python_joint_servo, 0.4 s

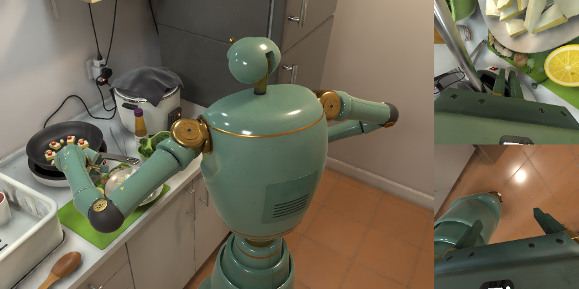R joints -17 74 -36 137 50 -77 85, 182 -321 711, 0 0 -100, 0 -100 0, 110. L joints 125 123 -118 114 124 -73 -136, 340 495 918, 51 -37 -78, -42 68 -60, 9. Torso joints 286. Base. Camera -798 551 1869, 71 -33 -61, -41 -91 1
right.servo_j([-0.297, 1.296, -0.626, 2.383, 0.879, -1.343, 1.477])
right.gripper.move(0.110)
left.servo_j([2.180, 2.153, -2.060, 1.997, 2.156, -1.270, -2.380])
left.gripper.move(0.009)
torso.move(0.286)
base.move(0.000, 0.000, 0.000)

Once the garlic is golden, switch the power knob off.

left.servo_j([2.183, 2.149, -2.072, 2.000, 2.147, -1.257, -2.381])
